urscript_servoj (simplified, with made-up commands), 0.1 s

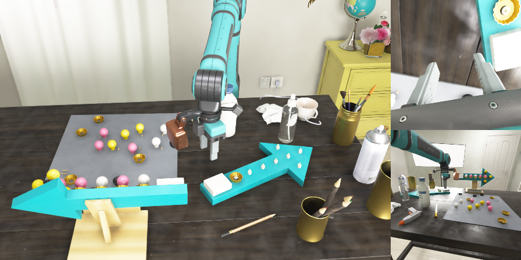R joints -10 5 93 0 81 52, 702 110 92, 0 0 -100, 68 73 0, 50. Camera 1551 369 834, -75 -27 -60, -33 94 0
servoj([-0.1687, 0.0916, 1.6288, 0.0035, 1.4199, 0.9153])
rq_move(138)

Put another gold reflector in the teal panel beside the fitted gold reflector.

servoj([-0.0604, 0.0454, 1.6774, -0.0013, 1.4183, 0.8072])
